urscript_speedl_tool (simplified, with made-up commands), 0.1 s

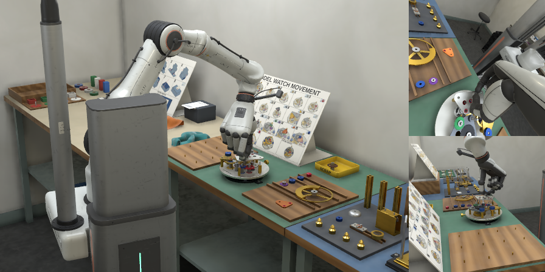R 143 779 1957, 6 99 12, -37 13 -92, 0, tips 25 51 155, 26 79 157, 9 64 89, -14 61 79, -31 59 72. Base. Camera 872, 0 34 94, 100 0 0

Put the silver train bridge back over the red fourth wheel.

speedl(in_tool([0.000, 0.002, 0.010, 0.00, 0.00, 0.00]), a=5)
rq_move(255)
set_thumb([0.000, 0.000, 0.000])
set_index([0.000, 0.000, 0.000])
set_middle([0.000, 0.000, 0.000])
set_ring([0.000, 0.000, 0.000])
set_little([0.000, 0.000, 0.000])
set_base([0.000, 0.000, 0.00])
